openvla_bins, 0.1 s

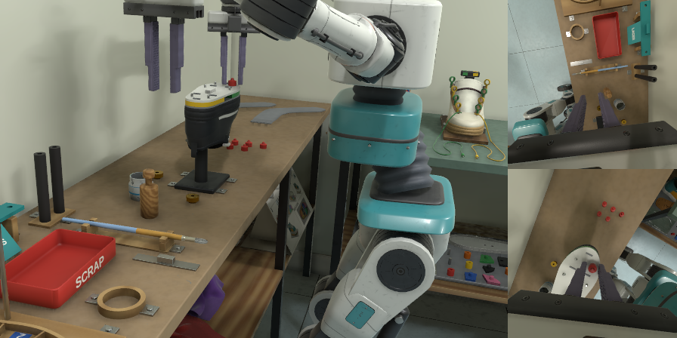R -55 -228 1429, -4 95 32, 100 2 8, 29. L -159 -151 1003, -4 94 33, -96 -13 25, 30. Base. Camera 485, 4 -95 -32

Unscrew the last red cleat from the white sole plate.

128 128 128 128 128 128 0 128 128 128 128 128 128 60 128 128 128
